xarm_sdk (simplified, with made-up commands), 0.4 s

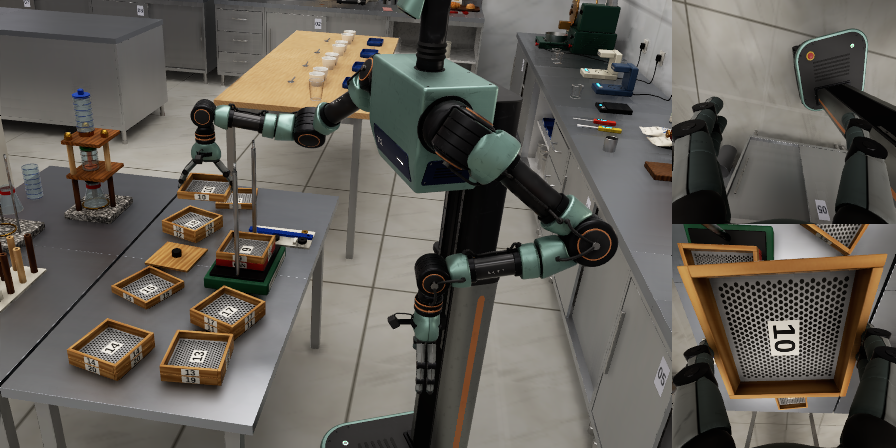R 502 -552 266, -1 0 -100, 94 -34 -1, 126, tips 0 -82 141, 12 82 141, -12 82 141. L 124 280 163, 0 0 -100, -27 -96 0, 126, tips 0 75 145, 12 -74 147, -12 -74 147. Base. Camera 658 1312 1085, -26 -85 -45, -96 27 4
right.set_servo_cartesian([501.6, -552.0, 265.9, -179.7, 0.2, 70.0])
right.set_gripper_position(850)
right.move_thumb(0.0, -82.2, 141.0)
right.move_index(11.5, 82.3, 141.2)
right.move_middle(-11.5, 82.3, 141.0)
left.set_servo_cartesian([123.9, 280.0, 162.7, -179.8, 0.1, -15.8])
left.set_gripper_position(850)
left.move_thumb(0.0, 75.1, 145.4)
left.move_index(11.5, -74.1, 146.5)
left.move_middle(-11.5, -74.1, 146.5)
base.move(0.0, 0.0, 0.0)

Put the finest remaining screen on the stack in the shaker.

right.set_servo_cartesian([488.1, -515.6, 233.6, -180.0, 0.1, 66.4])
right.move_thumb(0.0, -50.6, 150.7)
right.move_index(11.5, 57.0, 150.2)
right.move_middle(-11.5, 60.8, 149.1)
left.set_servo_cartesian([123.9, 280.7, 162.5, -179.8, 0.1, -15.8])
base.move(0.0, 0.4, 0.0)
